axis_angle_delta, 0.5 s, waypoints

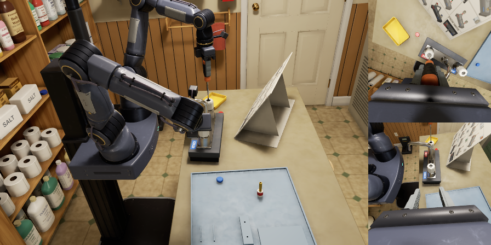R 391 -250 284, -1 71 -71, 100 1 0, 48. L 415 143 298, 0 0 -100, 34 -94 0, 29. Base. Camera 488 -1055 867, -13 81 -57, 99 10 -10

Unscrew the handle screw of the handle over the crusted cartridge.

right position: 0.0 0.0 0.0
left position: -0.1 -0.1 -0.8; rotation: 0.01 0.01 -1.00 13.4; gripper: 0.0
base: 0.0 0.0 0.0
